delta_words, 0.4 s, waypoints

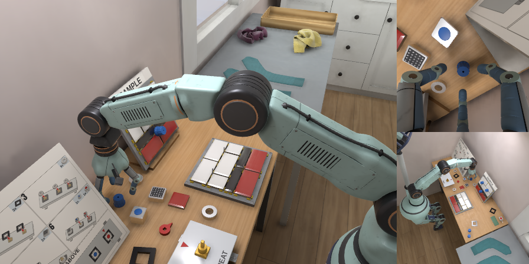R -234 676 618, 0 100 0, -100 0 4, 66, tips 0 -43 147, 35 20 147, -35 20 147. Base. Camera 732, 0 61 79, 100 1 0

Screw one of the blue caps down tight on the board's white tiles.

R down 4 tipaway 0t500502500i501501500m499501500 B500500500
